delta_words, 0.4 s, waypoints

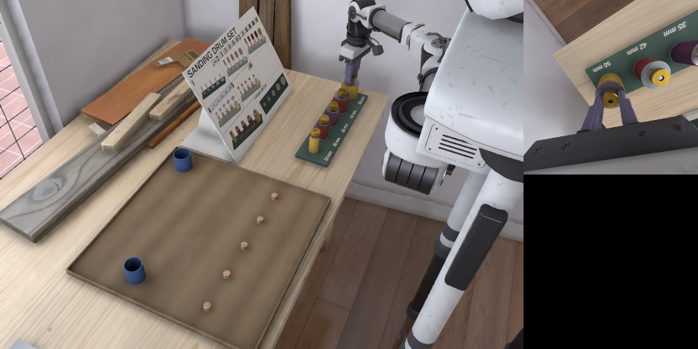R 295 860 1325, 0 100 0, -64 0 -77, 26. Base. Camera 952, 1 70 71, 100 -1 0

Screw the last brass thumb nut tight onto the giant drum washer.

R right 0 cw 8 open 10 B500500500
